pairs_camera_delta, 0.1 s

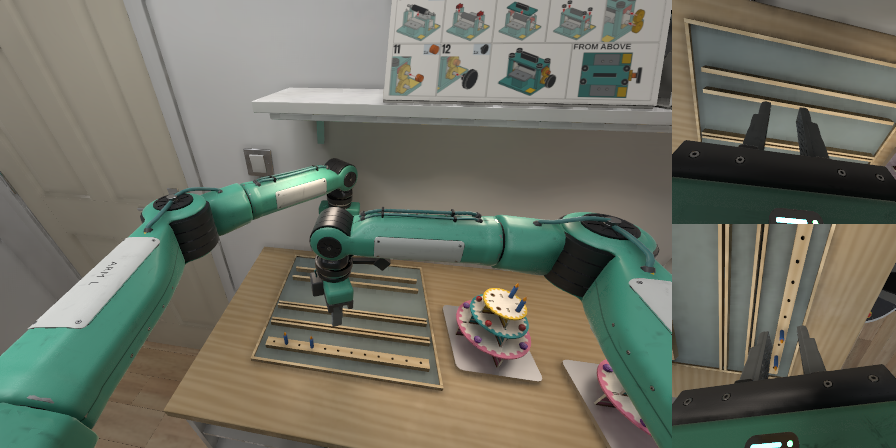R -3 190 551, 0 84 54, 23 53 -82, 30. L 11 47 771, 1 83 55, 99 7 -12, 30. Base. Camera 613, 0 -83 -55

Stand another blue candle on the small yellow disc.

R: position x=-44 y=+29 z=+19 rotation rx=+0.4 ry=-0.2 rz=+0.4 | L: position x=+0 y=+0 z=+0 | base forward=+0 left=+0 turn_left=+0.0
